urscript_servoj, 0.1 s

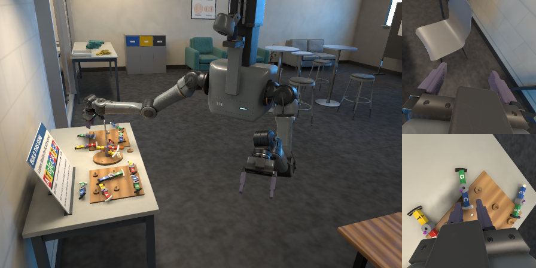R joints 14 48 46 50 28 -81 -10, 214 -925 106, -21 -42 -88, -94 -17 31, 32. L joints 14 12 2 123 -12 -89 26, 572 312 250, 73 18 -65, 24 -97 0, 94. Torso joints 409. Base. Camera 1449 549 854, -81 -43 -40, -48 87 4
servoj([0.2448, 0.8447, 0.7976, 0.8726, 0.4828, -1.4130, -0.1687]) # right
rq_move(169) # right
servoj([0.2455, 0.2024, 0.0314, 2.1478, -0.2028, -1.5603, 0.4507]) # left
rq_move(0) # left
set_torso([0.409])
set_base([0.000, 0.000, 0.0000])

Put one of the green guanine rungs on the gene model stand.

servoj([0.2449, 0.8419, 0.7994, 0.8767, 0.4832, -1.4132, -0.1696]) # right
servoj([0.2490, 0.2041, 0.0309, 2.1446, -0.2027, -1.5609, 0.4509]) # left
set_base([-0.001, -0.003, 0.0062])
